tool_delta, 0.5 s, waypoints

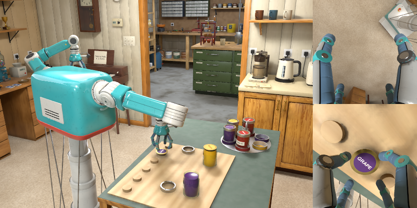R 10 745 1462, 0 100 1, -44 1 -90, 69, tips 0 -41 123, 41 0 123, 0 41 123, -41 0 123. L -560 448 2025, 0 100 0, 76 0 -64, 126, tips 0 73 123, 73 0 123, 0 -73 123, -73 0 123. Base. Camera 1645, -1 33 95, 100 3 0

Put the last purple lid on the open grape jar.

R500499528500500500476t500509500i491500500m500491500r509500500 L500500500 B500500500
